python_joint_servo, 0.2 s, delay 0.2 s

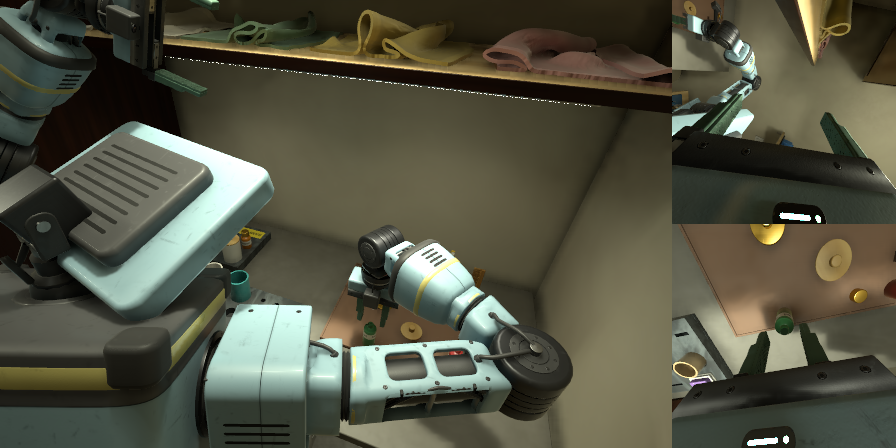R joints 99 92 -71 130 92 -91 58, 340 -420 101, 0 0 -100, -34 -94 0, 43. L joints 143 2 -44 66 -55 72 -102, 355 -129 647, -22 -92 -32, -4 -31 95, 110. Torso joints 414. Base. Camera -203 -317 734, 82 -2 -57, 0 -100 3
right.servo_j([1.736, 1.612, -1.244, 2.272, 1.605, -1.588, 1.014])
right.gripper.move(0.043)
left.servo_j([2.503, 0.040, -0.776, 1.152, -0.953, 1.254, -1.779])
left.gripper.move(0.110)
torso.move(0.414)
base.move(0.000, 0.000, 0.000)

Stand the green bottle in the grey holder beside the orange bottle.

right.servo_j([1.692, 1.613, -1.276, 2.278, 1.557, -1.530, 1.027])
